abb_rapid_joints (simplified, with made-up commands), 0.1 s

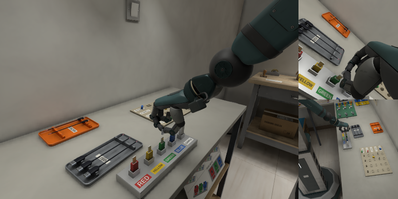R joints 95 6 135 -3 1, 35 -455 87, 0 -10 -100, -10 -99 10, 0, tips 18 37 106, 20 52 108, 7 45 64. Torso joints 517. Base. Camera 383 -248 328, -75 -56 -35, -61 79 5
MoveAbsJ [95.1,5.5,135.3,-3.4,0.6], v10, fine, tool0;
g_MoveTo 0.0;
Set_thumb [17.7,36.7,105.6];
Set_index [19.5,52.4,107.5];
Set_middle [6.6,44.7,64.4];
Set_torso [516.9];
Set_base [0.0,0.0,0.0];

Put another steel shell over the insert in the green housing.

MoveAbsJ [95.6,7.2,134.8,-4.0,0.8], v80, fine, tool0;
Set_thumb [18.5,38.4,104.8];
Set_index [20.0,49.1,105.6];
Set_middle [6.6,44.8,64.5];
Set_base [0.1,0.0,0.0];
